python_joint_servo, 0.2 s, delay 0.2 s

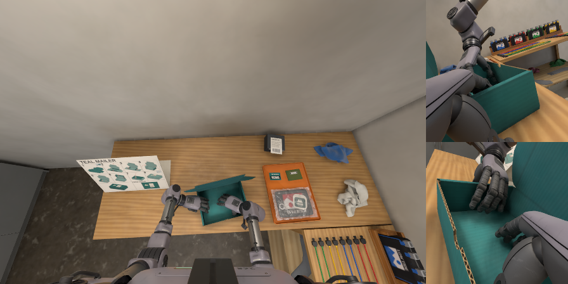R joints -27 -7 89 44 -59 -76, 153 -84 819, -20 21 -96, 57 82 6, 96, tips 16 -8 124, 26 105 125, 5 106 125, -16 107 121, -40 102 103. L joints -12 -2 70 55 -88 -102, 140 78 825, -36 -35 -87, -5 93 -35, 63, tips 16 -15 124, 25 -93 125, 5 -92 125, -15 -89 122, -39 -98 105. Torso joints 707. Base. Head 0 69. Camera 216 0 1794, 36 0 -93, 0 -100 0
right.servo_j([-0.475, -0.115, 1.545, 0.763, -1.033, -1.325])
right.gripper.move(0.096)
right.move_thumb(0.016, -0.008, 0.124)
right.move_index(0.026, 0.105, 0.125)
right.move_middle(0.005, 0.106, 0.125)
right.move_ring(-0.016, 0.107, 0.121)
right.move_little(-0.040, 0.102, 0.103)
left.servo_j([-0.204, -0.032, 1.217, 0.965, -1.528, -1.777])
left.gripper.move(0.063)
left.move_thumb(0.016, -0.015, 0.124)
left.move_index(0.025, -0.093, 0.125)
left.move_middle(0.005, -0.092, 0.125)
left.move_ring(-0.015, -0.089, 0.122)
left.move_little(-0.039, -0.098, 0.105)
torso.move(0.707)
base.move(0.000, 0.000, 0.000)
head.move(0.000, 1.200)

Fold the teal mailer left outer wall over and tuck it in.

right.servo_j([-0.476, -0.117, 1.545, 0.763, -1.032, -1.327])
right.move_index(0.026, 0.106, 0.125)
right.move_ring(-0.017, 0.107, 0.121)
left.servo_j([-0.202, -0.029, 1.206, 0.965, -1.531, -1.774])
left.gripper.move(0.096)
left.move_thumb(0.015, 0.018, 0.120)
left.move_index(0.025, -0.104, 0.124)
left.move_middle(0.005, -0.106, 0.125)
left.move_ring(-0.016, -0.103, 0.122)
left.move_little(-0.040, -0.103, 0.102)
head.move(-0.001, 1.200)
